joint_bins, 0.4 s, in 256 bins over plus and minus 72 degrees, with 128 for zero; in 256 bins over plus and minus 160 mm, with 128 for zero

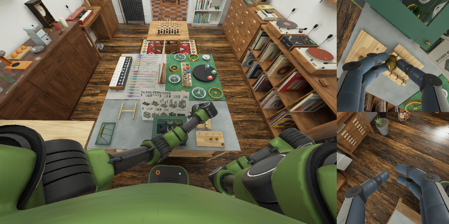R joints 58 0 126 -28 -74 155, 193 -662 370, -50 -44 -74, -61 79 -6, 12, tips 0 -15 146, 12 14 147, -12 14 147. L joints -50 29 71 -38 -93 -101, 493 -176 223, -3 -3 -100, 84 54 -4, 14, tips 0 15 145, 12 -17 146, -12 -15 146. Torso joints 816. Base. Camera 100 0 986, 51 3 -86, 5 -100 0

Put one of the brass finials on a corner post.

128 128 128 128 128 128 23 128 128 128 128 128 128 128 128 128 137 129 127 128 123 134 1 128 128 128 128 128 128 128 128 128 128 128 128 128
